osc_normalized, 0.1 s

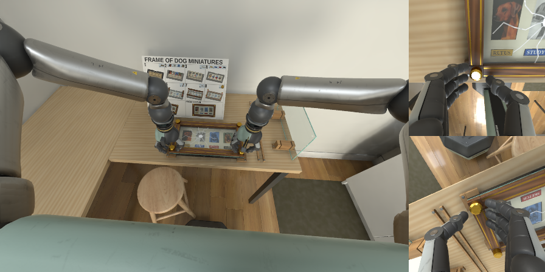R 489 -140 59, 0 4 -100, 31 95 4, 32, tips 0 -25 144, 23 24 146, 0 24 146, -23 24 146. L 470 176 59, 0 3 -100, -10 -100 -3, 33, tips 0 26 145, 23 -23 147, 0 -24 147, -23 -24 146. Base. Head 4 54. Camera 128 5 647, 58 4 -82, 7 -100 0

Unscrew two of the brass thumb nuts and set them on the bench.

[-0.009, -0.010, -0.004, -0.001, 0.007, -0.328, 0.49, 0.000, 0.000, 0.000, 0.000, 0.000, 0.000, 0.000, 0.000, 0.000, 0.000, 0.000, 0.000, 0.006, 0.007, -0.006, 0.000, -0.007, -0.326, 0.48, 0.000, 0.000, 0.000, 0.000, 0.000, 0.000, 0.000, 0.000, 0.000, 0.000, 0.000, 0.000, 0.000, 0.000, 0.000, 0.000, 0.000]
